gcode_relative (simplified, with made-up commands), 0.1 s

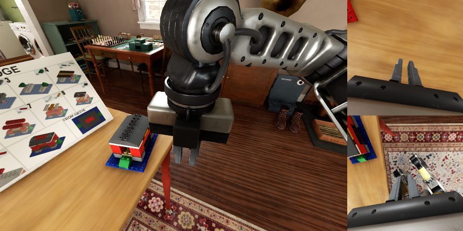R 275 -91 182, 0 1 -100, -46 -89 0, 15. L 195 580 75, 0 -1 -100, 77 -64 1, 15. Base. Camera 123 -24 409, 76 -22 -62, -28 -96 0

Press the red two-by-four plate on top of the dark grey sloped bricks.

T2 G91 G1 X-9.6 Y22.0 Z-2.0 A-0.2 B0.0 C2.8 S14.5
